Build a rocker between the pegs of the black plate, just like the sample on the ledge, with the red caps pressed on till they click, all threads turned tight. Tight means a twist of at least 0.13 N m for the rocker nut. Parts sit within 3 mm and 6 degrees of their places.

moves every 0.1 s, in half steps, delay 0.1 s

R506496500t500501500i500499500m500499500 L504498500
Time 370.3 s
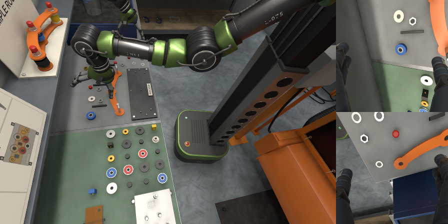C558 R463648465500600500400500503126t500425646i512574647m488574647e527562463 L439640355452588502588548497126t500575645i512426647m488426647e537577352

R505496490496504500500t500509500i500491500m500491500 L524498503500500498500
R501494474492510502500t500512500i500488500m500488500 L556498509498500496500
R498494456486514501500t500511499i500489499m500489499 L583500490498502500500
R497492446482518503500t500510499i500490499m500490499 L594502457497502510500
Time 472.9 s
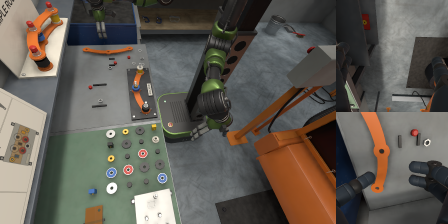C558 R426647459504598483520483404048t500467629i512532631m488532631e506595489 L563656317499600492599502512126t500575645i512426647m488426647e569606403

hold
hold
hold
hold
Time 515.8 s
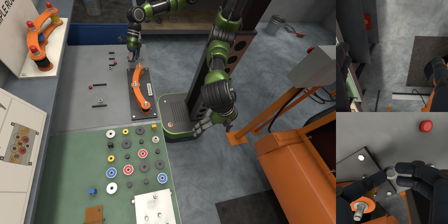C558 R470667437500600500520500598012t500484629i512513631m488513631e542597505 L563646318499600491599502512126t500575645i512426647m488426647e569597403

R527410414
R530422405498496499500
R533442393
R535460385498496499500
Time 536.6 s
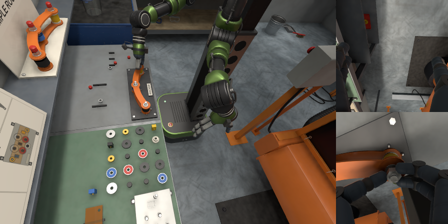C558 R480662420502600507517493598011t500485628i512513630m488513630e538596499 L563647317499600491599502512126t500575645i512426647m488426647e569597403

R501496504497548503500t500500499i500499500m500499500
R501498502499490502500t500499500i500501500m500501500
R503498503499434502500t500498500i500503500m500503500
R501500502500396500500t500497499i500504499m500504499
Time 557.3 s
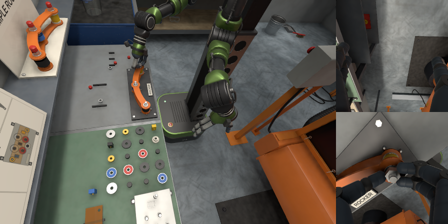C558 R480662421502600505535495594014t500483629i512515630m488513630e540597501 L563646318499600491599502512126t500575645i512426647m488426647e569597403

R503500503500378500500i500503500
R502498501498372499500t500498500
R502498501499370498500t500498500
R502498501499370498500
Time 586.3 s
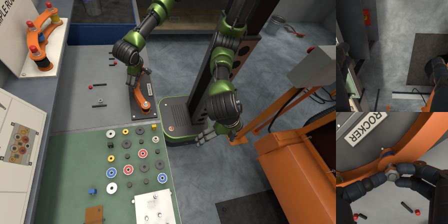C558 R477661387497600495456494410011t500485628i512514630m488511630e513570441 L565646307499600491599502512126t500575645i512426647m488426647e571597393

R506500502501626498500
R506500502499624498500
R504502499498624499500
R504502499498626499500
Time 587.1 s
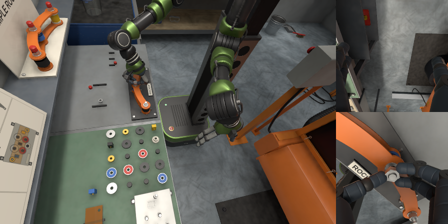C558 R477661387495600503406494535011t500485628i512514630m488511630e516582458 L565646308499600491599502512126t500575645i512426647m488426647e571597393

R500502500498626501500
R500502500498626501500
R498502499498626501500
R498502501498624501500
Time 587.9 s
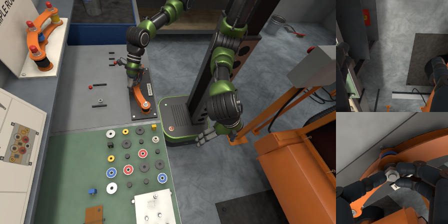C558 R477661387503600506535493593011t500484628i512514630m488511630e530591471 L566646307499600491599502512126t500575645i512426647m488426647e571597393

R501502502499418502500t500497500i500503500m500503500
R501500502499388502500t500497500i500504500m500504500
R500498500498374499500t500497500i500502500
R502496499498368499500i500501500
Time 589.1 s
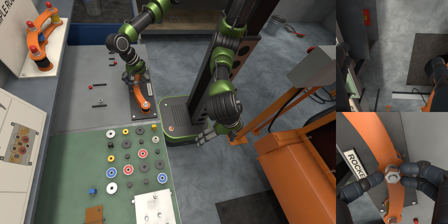C558 R477662386494600499401494489022t500480629i512519630m488519630e512576451 L565646307499600491599502512126t500575645i512426647m488426647e571597393

R501496504502366501500
R501496504502366501500
R501496504502366501500
R501498504501368502500
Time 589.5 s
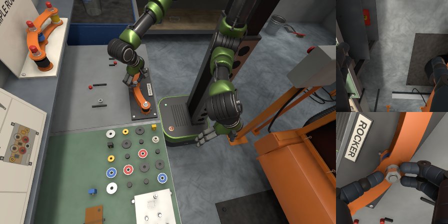C558 R477662387497600495441494419023t500480630i512520631m488519630e512569441 L565646307499600491599502512126t500575645i512426647m488426647e571597393

R501498504499368502500
R499498504499368502500
R499498502499366502500
R499498502501366502500
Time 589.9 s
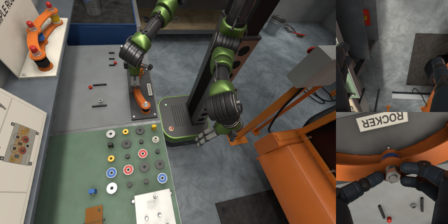C558 R477661387502600494520494402023t500480630i512520631m488519630e519575444 L565646307499600491599502512126t500575645i512426647m488426647e571597393

R501498502499368504500
R499498502499368504500
R501500502499368502500
R500498500499366502500
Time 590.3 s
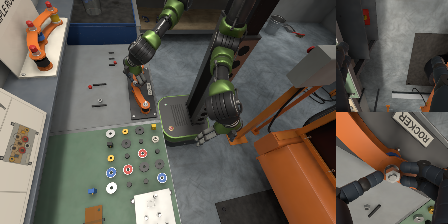C558 R477661387505600497580494440023t500480630i512520631m488519630e527584455 L565646307499600491599502512126t500575645i512426647m488426647e571597393

R502500501498366501500t500501500i500498500m500499500
R502498501496370501500t500502499i500498499
R500498500496376501500t500501500i500499500
R498498499496404501500t500505500i500495500m500495500
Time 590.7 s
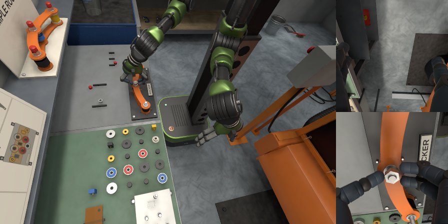C558 R477661387506600503595493530021t500481629i512519631m488519630e531590466 L565646307499600491599502512126t500575645i512426647m488426647e571597393

R500498500498452501500
R499498502498488501500t500500501i500495500m500495500
Rt500501499i500500499m500500499
Rt500504497i500499498m500499498
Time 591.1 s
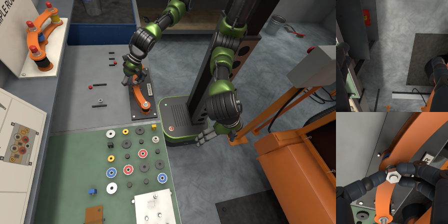C558 R477661387504600504576494565014t500484630i512515631m488515631e531591469 L565646307499600491599502512126t500575645i512426647m488426647e571597393

Rt500507496i500497498m500497498
hold
Rm500496499
R503498503500524500500t500506497i500497499m500495498
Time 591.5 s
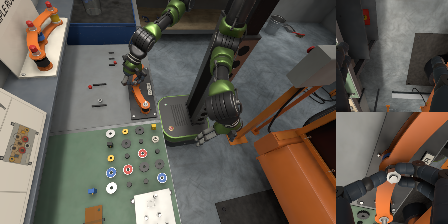C558 R477661387504600503577495564012t500485629i512513629m488515630e532591470 L565646307499600491599502512126t500575645i512426647m488426647e571597393

R505498504500566500500
R503498503500604500500t500507497i500496499m500494498
R503498503500624500500t500508496
R503498503501632502500t500509495i500496498m500493497
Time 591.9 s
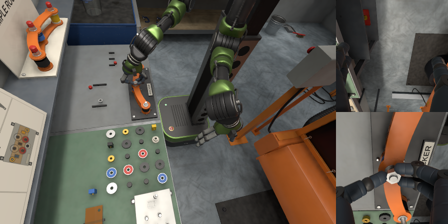C558 R477662387506600501596494526011t500485629i512512629m488515630e531590467 L565646307499600491599502512126t500575645i512426647m488426647e571597393

R503498503501634502500
R503498503501634502500t500508496i500497498m500494497
R503496503502634501500t500507496
R501496502502634501500i500498499
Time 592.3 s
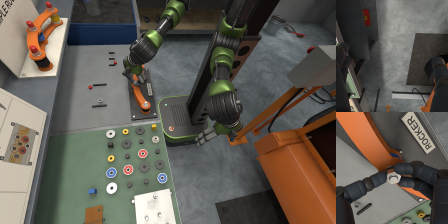C558 R477662387505600496584494447010t500486628i512511629m488514630e528585457 L565646307499600491599502512126t500575645i512426647m488426647e571597393

R502496501502634501500t500507497m500494498
R502496501502634501500
R502496501502634499500
R501496502502634499500
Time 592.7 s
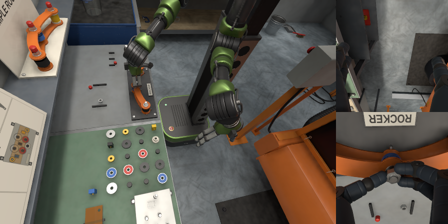C558 R477662387500600494517494402010t500485629i512511629m488514630e520576446 L565646307499600491599502512126t500575645i512426647m488426647e571597393

R501496502501634498500
R501496502501634498500
R501498502501634498500
R501498502501634498500t500506497m500495497
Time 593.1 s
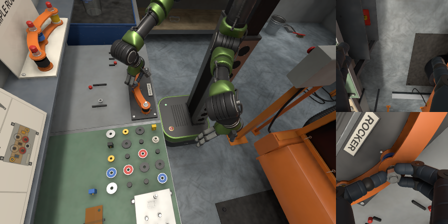C558 R478662387495600496439494421010t500486629i512512629m488515630e513570442 L565647307499600491599502512126t500575645i512426647m488426647e571597393

R499498502499634498500
R499498502498634499500
R499498502498634499500
R501498502498634499500
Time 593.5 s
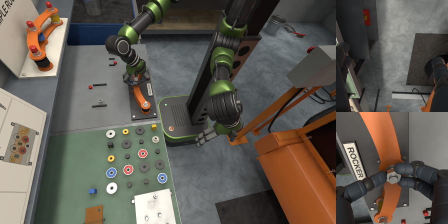C558 R478662386493600501401493492011t500486629i512512629m488515630e512575449 L565646307499600491599502512126t500575645i512426647m488426647e571597393

R501498502496634499500
R501498502496634499500
R501498504498634499500
R501498504498634499500
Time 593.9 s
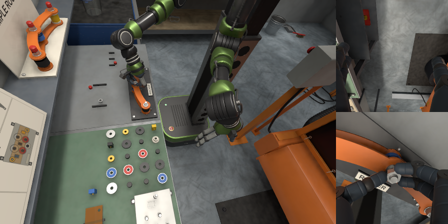C558 R477662386496600505427494568011t500486629i512512629m488515630e518584460 L565647307499600491599502512126t500575645i512426647m488426647e571597393

R501498504498634501500
R501498504498632501500
R501498502497626503500
R501498502497610503500t500504498i500498499m500496498
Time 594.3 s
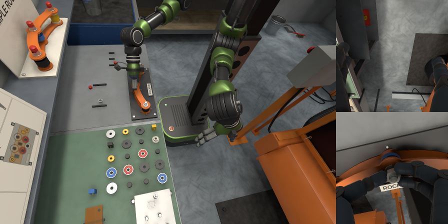C558 R477662386501600507501493600011t500485629i512512629m488515630e526590469 L565647307499600491599502512126t500575645i512426647m488426647e571597393

R503498503497566503500t500501500i500499500m500499500
R503498503498514501500t500499500i500501500m500501500
R504498501499456502500t500498500i500503500m500502500
R504498501500412500500t500497500i500504500m500504500
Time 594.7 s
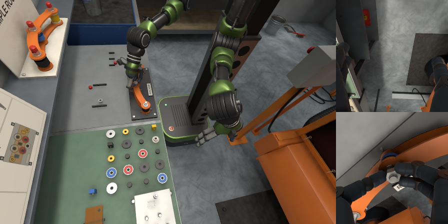C558 R477662387502600505534494594013t500484629i512512630m488516630e530591471 L565646308499600491599502512126t500575645i512426647m488426647e571597393

R504498501500384500500t500497500i500504500
R501498502498372499500t500498499m500502500
R502498501496368499500i500502500
R500496500497368497500i500502500
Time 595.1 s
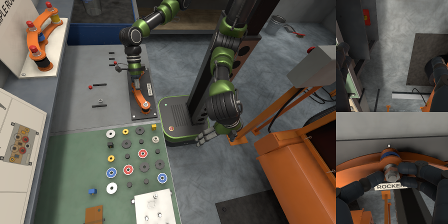C558 R477662387498600506465493593020t500480629i512517630m488519630e525589468 L565646307499600491599502512126t500575645i512426647m488426647e571597393

R502496501499368498500i500502500
R501496502501368498500
R501498502500366500500t500500501i500501501
R501496502501366498500
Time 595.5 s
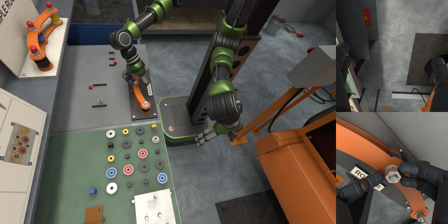C558 R477662387495600503411494546022t500480629i512518630m488519630e517583459 L565646307499600491599502512126t500575645i512426647m488426647e571597393

R503496505501368498500m500501500
R503496505502368499500
R503498505502368501500
R501496504502368501500
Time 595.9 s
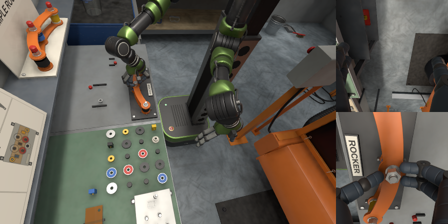C558 R477662387495600497406494465022t500480630i512519631m488519630e511573447 L565646307499600491599502512126t500575645i512426647m488426647e571597393

R501496504502366501500
R501496504502366501500
R501498504501366502500
R501498504499368502500
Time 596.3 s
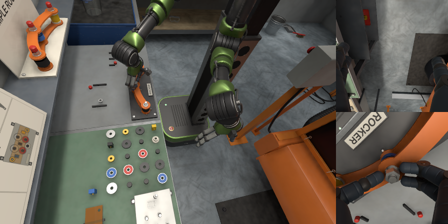C558 R477662387499600494473494404022t500480630i512519631m488520630e513569441 L565647307499600491599502512126t500575645i512426647m488426647e571597393

R501498504499368502500
R499498504499368502500
R499498502499366502500
R499498502499366504500
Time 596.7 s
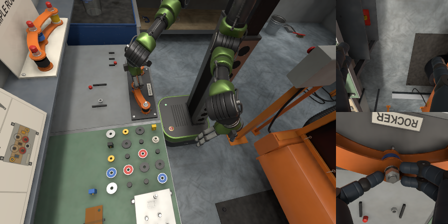C558 R477662387504600495543493410022t500480630i512519631m488520630e521577447 L565646307499600491599502512126t500575645i512426647m488426647e571597393

R499498502499368504500
R499498502499368504500
R500498500498368501500
R500500500498368501500t500501500i500498500m500498500
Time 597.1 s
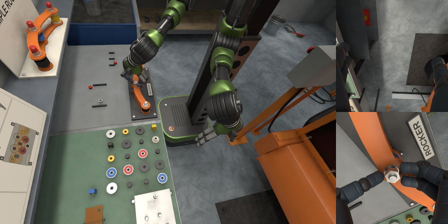C558 R477662387506600500598494482022t500480630i512519631m488520630e528586458 L565646307499600491599502512126t500575645i512426647m488426647e571597393

R500500500498370501500t500502499i500498499m500499500
R500498500496376501500t500503500i500497500m500498500
R500496500496412501500t500505500i500495500m500495500
R500498500496460501500t500499500
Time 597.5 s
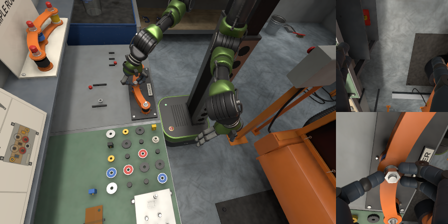C558 R477662387505600504582493557018t500482629i512517631m488518630e531591468 L565646307499600491599502512126t500575645i512426647m488426647e571597393

R502498501498494501500t500498500m500495500
Rt500504498i500498499m500499499
R502498501t500509496i500496497m500497498
Rt500511494i500494496m500496497
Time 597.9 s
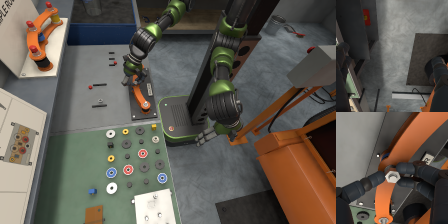C558 R477662387504600504577494564014t500483629i512514631m488514630e532591470 L565646307499600491599502512126t500575645i512426647m488426647e571597393

Rt500508496
Ri500494497
R503496503500530500500
R503498505500574500500m500497499
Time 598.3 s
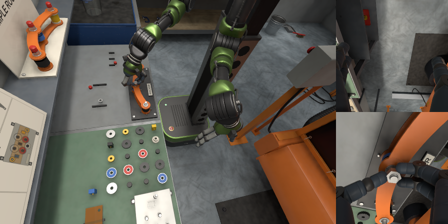C558 R477662387504600504577494564011t500486628i512514630m488513629e532591469 L565646307499600491599502512126t500575645i512426647m488426647e571597393

R503498505500610500500
R503498505499628502500
R503498505499634502500t500508496i500493497m500496498
R503498505501634502500
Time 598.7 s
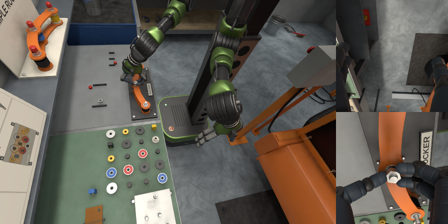C558 R477662387507600500600494502011t500485628i512514630m488513629e531589464 L565646307499600491599502512126t500575645i512426647m488426647e571597393

R503498503501634502500
R503498503502634501500
R503498503502634501500
R503496503502634499500
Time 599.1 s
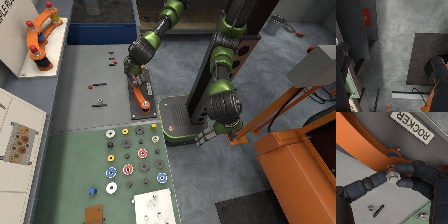C558 R477662387504600494569493428010t500486628i512513630m488513629e526583453 L565646308499600491599502512126t500575645i512426647m488426647e571597393

R503496503502634499500
R503496503502634499500
R504496501502634499500t500507497
R504496501502634499500
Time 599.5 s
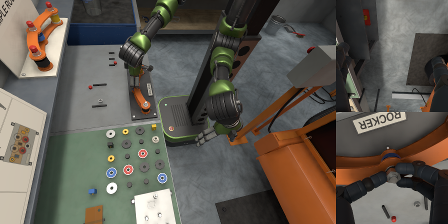C558 R477662387500600493503493400010t500486628i512513630m488513629e518573443 L565646307499600491599502512126t500575645i512426647m488426647e571597393

R502496501502634499500i500494498
R502496501501634498500i500495498m500497499
R502496501500634500500
R501498502498634499500
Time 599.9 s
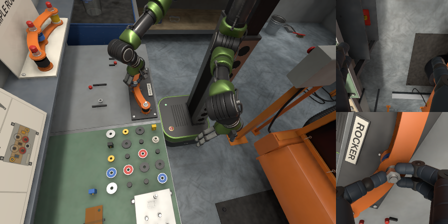C558 R478662387495600497428494431010t500485629i512513630m488513629e511569442 L565646307499600491599502512126t500575645i512426647m488426647e571597393

R501498502499634498500t500506497
R499498502499634498500
R499498502499634498500i500496498m500497498
R499498502498634499500
